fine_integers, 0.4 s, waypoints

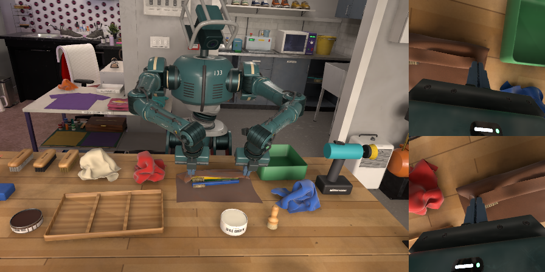R 497 -43 63, -44 0 -90, 1 100 0, 2. L 488 158 59, -45 -1 -90, 0 100 -1, 2. Base. Camera 1350 -55 604, -90 5 -43, 3 100 6
49709,-4305,6258,-126,-26915,-21,210,48767,15833,5912,-40,-26794,89,179,0,0,0

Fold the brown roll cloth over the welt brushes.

50145,-4303,5774,-128,-26542,7,375,49261,15871,5259,-131,-26272,-2,407,2,-21,-1
